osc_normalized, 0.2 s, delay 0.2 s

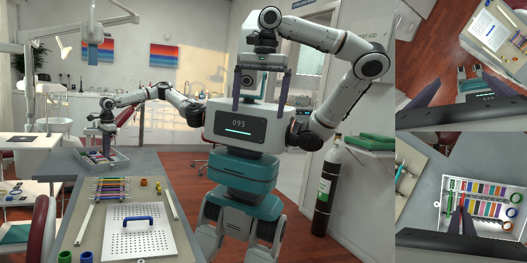R 170 -669 53, 0 -1 -100, -35 -94 1, 7. L 287 103 400, 0 0 -100, 0 -100 0, 128. Base. Camera 1075 347 497, -85 -48 -21, -50 86 9

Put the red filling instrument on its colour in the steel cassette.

[-0.002, 0.002, -0.076, 0.000, 0.000, 0.000, 0.99, 0.000, 0.000, 0.000, 0.000, 0.000, 0.000, -1.00, 0.000, 0.000, 0.000]
